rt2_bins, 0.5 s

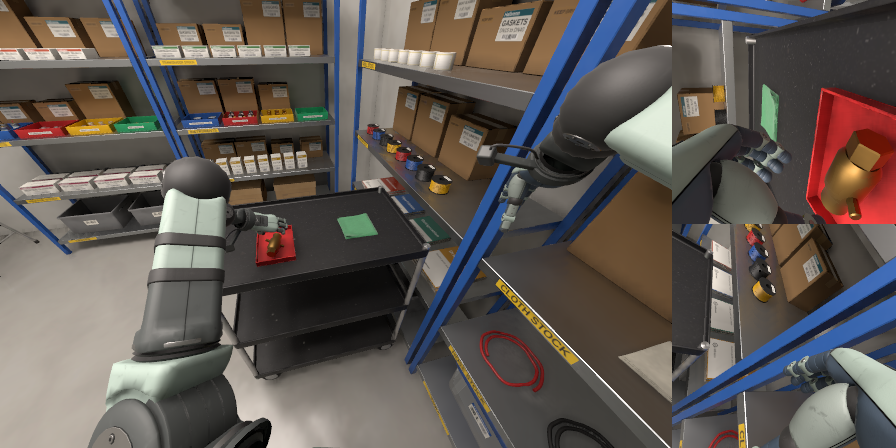R 569 -42 1191, 0 0 -100, 100 0 0, 81, tips 13 -10 103, 18 89 104, 3 90 105, -11 90 102. L 500 526 932, 46 35 -82, -62 79 -1, 53, tips 13 -7 104, 18 -72 105, 4 -72 106, -11 -72 102. Head 32 39. Camera 127 47 1430, 66 41 -63, 52 -85 0

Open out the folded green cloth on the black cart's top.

0 128 128 128 128 128 128 0 128 128 128 128 128 128 128 128 128 128 128 128 153 103 141 102 133 182 137 128 123 128 128 133 128 128 132 128 128 133 128 128 128
